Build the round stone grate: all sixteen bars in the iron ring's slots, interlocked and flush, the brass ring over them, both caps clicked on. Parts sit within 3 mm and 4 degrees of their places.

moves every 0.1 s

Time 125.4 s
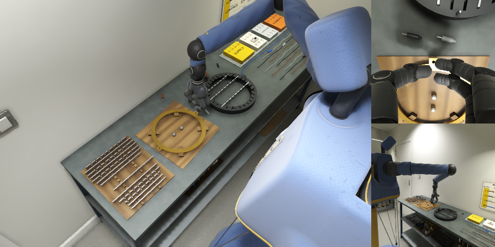C552 R512793504500600501574500433003t500486659i515512660m485512661e601662544

R471499451e455506491
R472499451e454505489
R471498451e453503487
R471498451
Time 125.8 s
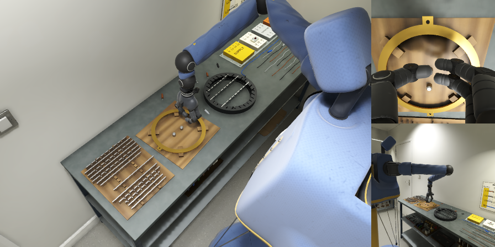C552 R499793484500600501574500433003t500486659i515512660m485512661e581663539

R471499451
R471499451
R471499451e454505479
R471499451
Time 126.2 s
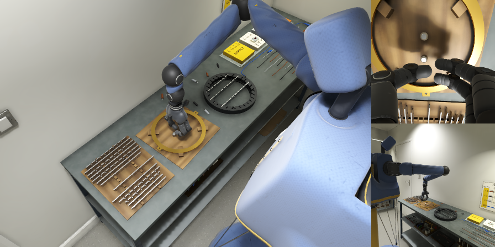C552 R487793464500600500574500433003t500486659i515512660m485512661e560666531

R471498451
R471499451
R471499451e458506472
R471499451e458504469
